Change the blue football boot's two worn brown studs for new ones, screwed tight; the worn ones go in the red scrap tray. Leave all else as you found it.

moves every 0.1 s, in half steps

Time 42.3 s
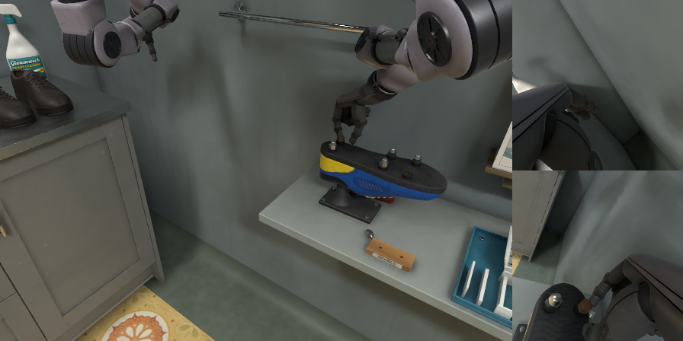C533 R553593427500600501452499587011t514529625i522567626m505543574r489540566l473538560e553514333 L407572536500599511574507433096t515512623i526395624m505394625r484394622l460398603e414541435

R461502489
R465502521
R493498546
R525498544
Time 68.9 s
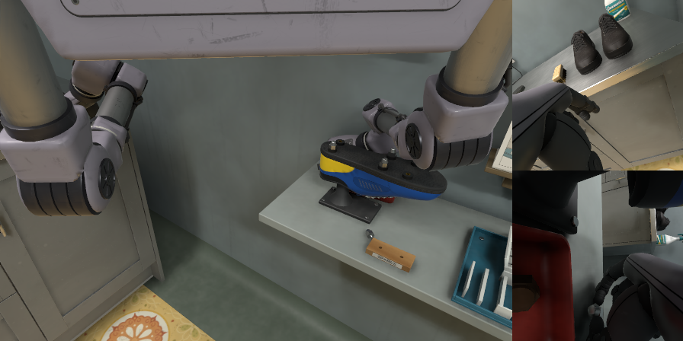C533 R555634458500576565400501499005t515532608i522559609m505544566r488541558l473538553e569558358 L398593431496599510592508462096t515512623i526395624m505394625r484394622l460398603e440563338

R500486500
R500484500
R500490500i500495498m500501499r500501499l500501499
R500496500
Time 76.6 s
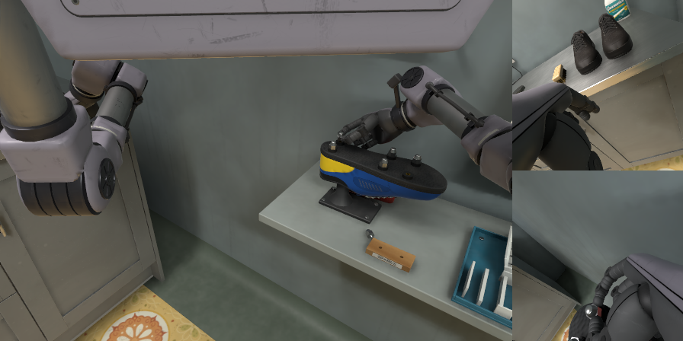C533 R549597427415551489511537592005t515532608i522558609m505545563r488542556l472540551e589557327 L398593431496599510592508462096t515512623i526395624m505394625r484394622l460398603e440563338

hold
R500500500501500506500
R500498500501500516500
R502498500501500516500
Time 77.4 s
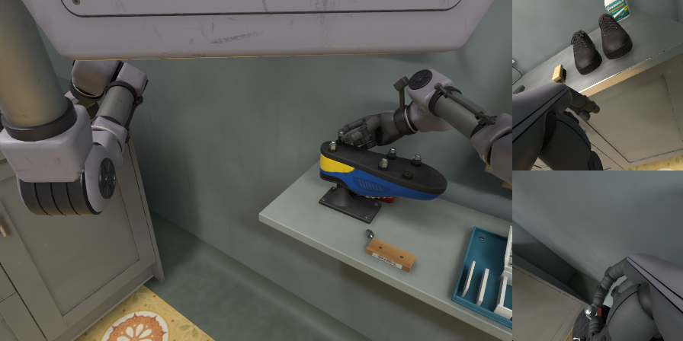C533 R549596427411544489507537593004t515532608i522558609m505545563r488542556l472540551e592556327 L398593431496599510592508462096t515512623i526395624m505394625r484394622l460398603e440563338

Rt502509496m500500499r500501499
R498504498t502510496i499491495
hold
hold
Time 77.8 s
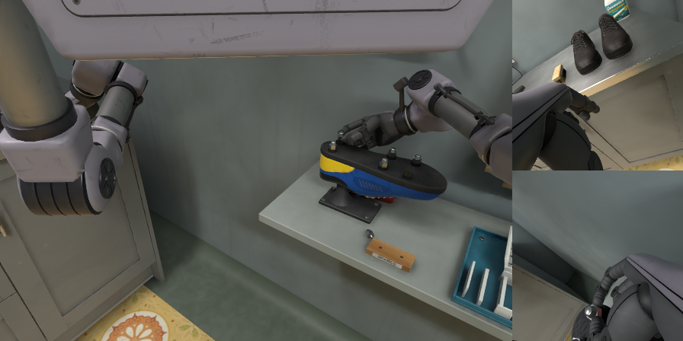C533 R549596428411544489507537593004t514532609i522558609m505545562r488543555l472540551e591556328 L398593431496599510592508462096t515512623i526395624m505394625r484394622l460398603e440563338

hold
R500502498
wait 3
R498502498497502505500
R498500498488502511500
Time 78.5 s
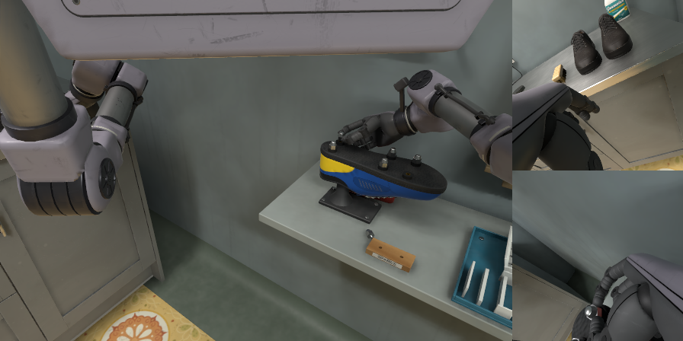C533 R549596428410542489506539592004t514532609i522558609m505545562r488543555l472540551e592556328 L398593431496599510592508462096t515512623i526395624m505394625r484394622l460398603e440563338

R498500498488500512500
R498500498493500507500
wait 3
R495502497
R495504497
hold
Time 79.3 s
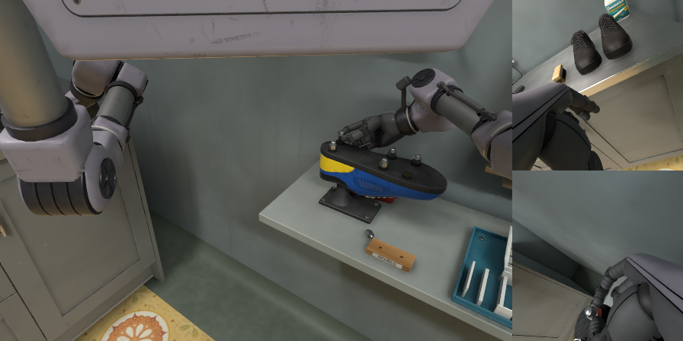C533 R549596428409538486504543590004t514532609i522558609m505545562r488543555l472540551e592555330 L398593431496599510592508462096t515512623i526395624m505394625r484394622l460398603e440563338

hold
hold
R497504496t504510495
hold
hold
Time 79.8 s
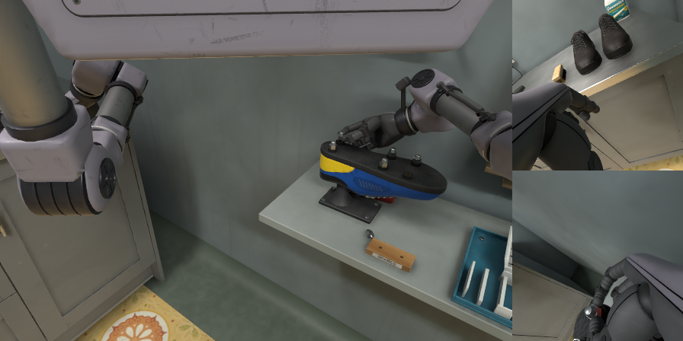C533 R549596428409538486504543590004t515532609i522558609m505545562r488543555l472540551e592555330 L398593431496599510592508462096t515512623i526395624m505394625r484394622l460398603e440563338

hold
R497502496500502502500
R495500497503502504500
R495498495505502503500
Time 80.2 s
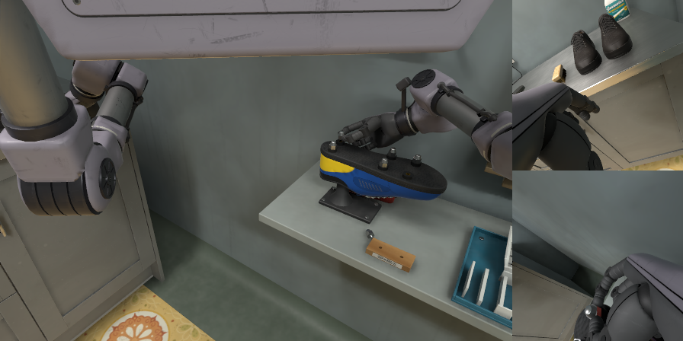C533 R549596428408538487504542591004t515532609i522558609m505545562r488543555l472540551e593555330 L398593431496599510592508462096t515512623i526395624m505394625r484394622l460398603e440563338

hold
R493500495
R498500498500500500500
hold
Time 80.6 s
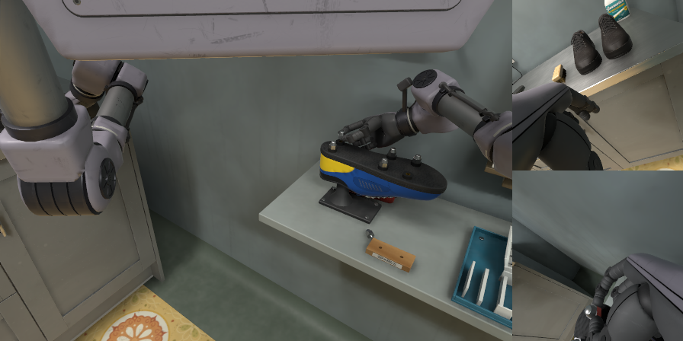C533 R549596427408538486503541591004t515532609i522558609m505545562r488543555l472540551e593555330 L398593431496599510592508462096t515512623i526395624m505394625r484394622l460398603e440563338

hold
hold
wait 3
R497502496502502500500
R497502496504502499500
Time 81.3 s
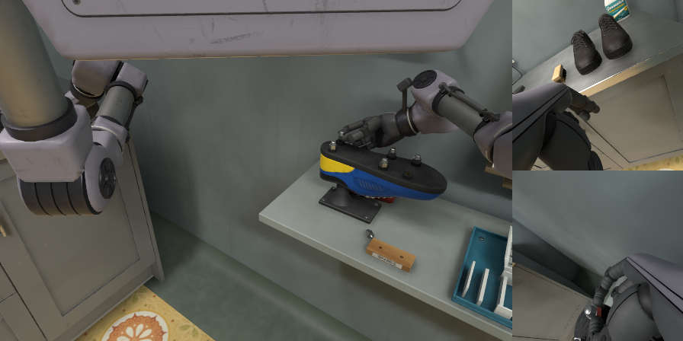C533 R549596427408538487504540592004t515532609i522558609m505545562r488543555l472540551e593555329 L398593431496599510592508462096t515512623i526395624m505394625r484394622l460398603e440563338

hold
hold
R495504497
hold
R497504496
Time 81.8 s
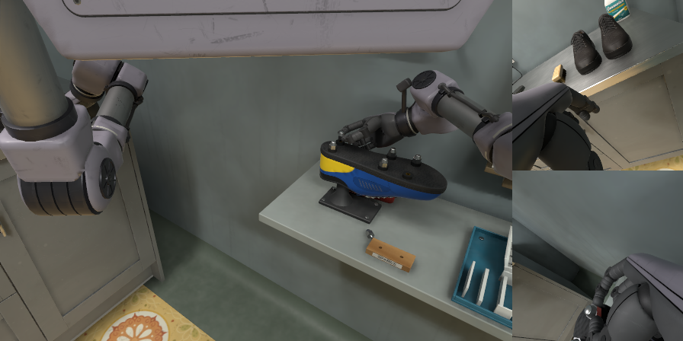C533 R549596427409539487504539592004t515532609i522558609m505545562r488543555l472540551e593555329 L398593431496599510592508462096t515512623i526395624m505394625r484394622l460398603e440563338

R497504496500502502500
hold
hold
R497504496
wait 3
R497502496
R497500496
hold
R495500497
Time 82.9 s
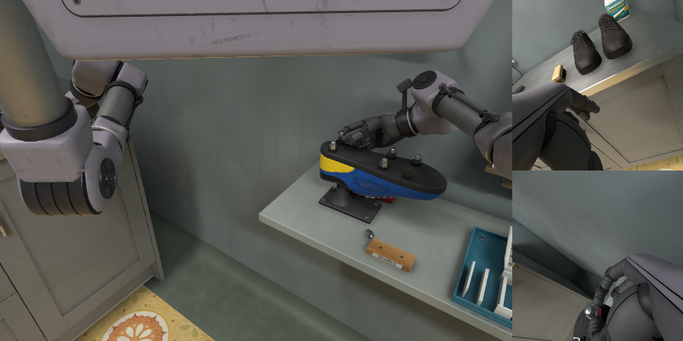C533 R549596427409538487504539592004t515532609i522558609m505545562r488543555l472541551e593555329 L398593431496599510592508462096t515512623i526395624m505394625r484394622l460398603e440563338

hold
hold
R496502499
hold
hold
R495502497
hold
R495504497
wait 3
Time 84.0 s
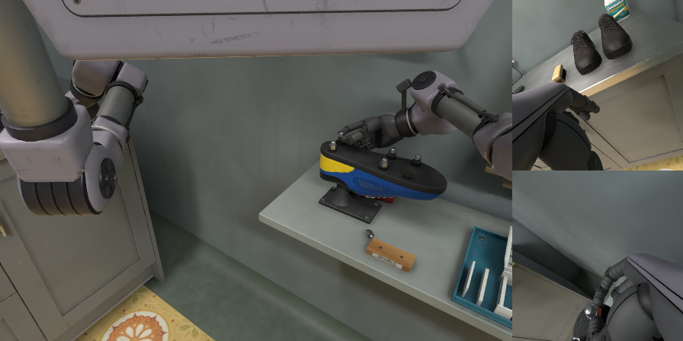C533 R549596428409539487504539592004t515532609i522558609m505545562r488543555l472540551e593555329 L398593431496599510592508462096t515512623i526395624m505394625r484394622l460398603e440563338

R497502496500498502500
R497500496500496502500
R496500499500492502500
R496498501498488502500
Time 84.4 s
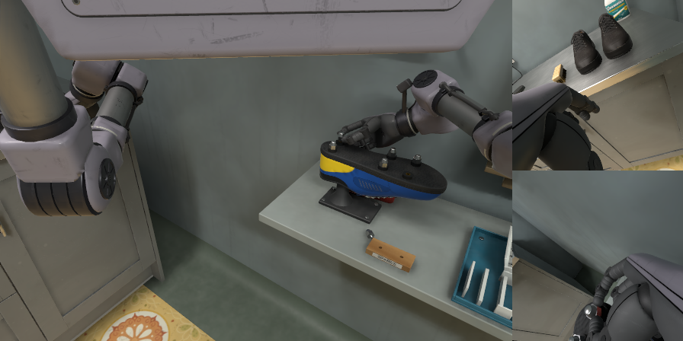C533 R549596427409538482498539592004t515532608i522558609m505545562r488543555l472540551e593555331 L398593431496599510592508462096t515512623i526395624m505394625r484394622l460398603e440563338

R498498502500486500500t502509496i499492495
R500498502500488500500t502505498i499495497l500500499
R502498502500490500500t502504498
R500498502500492500500m500500501r500499501
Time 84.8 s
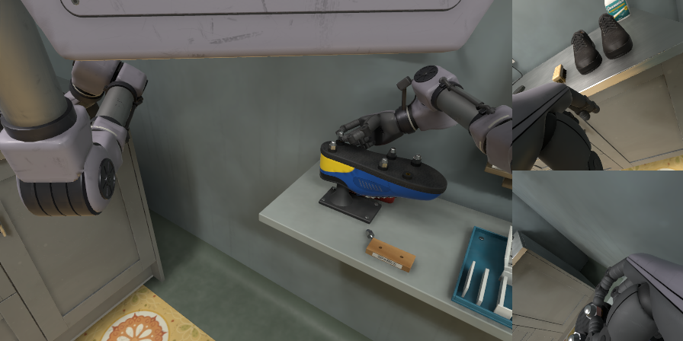C533 R549596427411538474490539592004t516532609i522558609m505545562r488543555l472540551e593555335 L398593431496599510592508462096t515512623i526395624m505394625r484394622l460398603e440563338

Rl500500501
hold
hold
R500500500502500502500
R500502502505500507500
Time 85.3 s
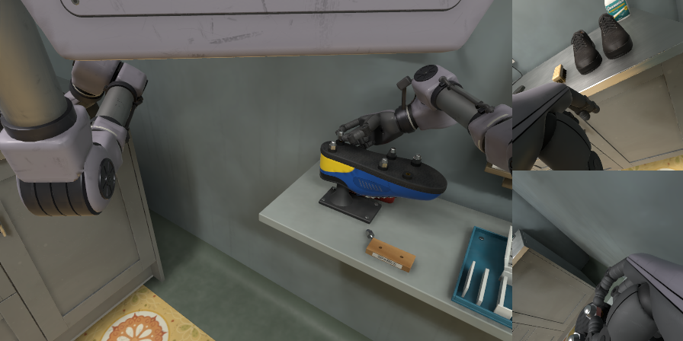C533 R549596427411538474489538592005t516532608i522558609m505545563r488542556l472540552e593555336 L398593431496599510592508462096t515512623i526395624m505394625r484394622l460398603e440563338

R502504502505500507500
hold
R500500500502500500500
hold
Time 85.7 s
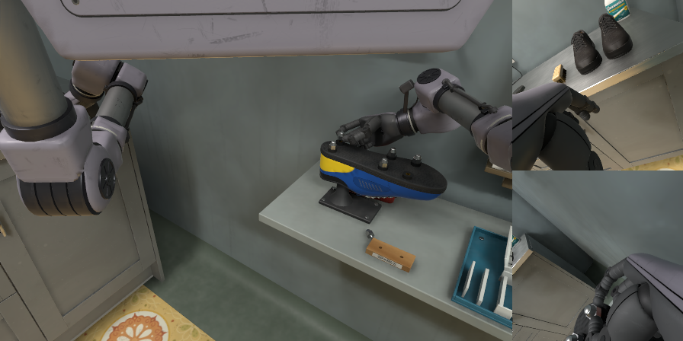C533 R549596427410536475488535593005t516532608i522558609m505545563r488542556l472540552e594555336 L398593431496599510592508462096t515512623i526395624m505394625r484394622l460398603e440563338

R500502500
hold
hold
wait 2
R500502500
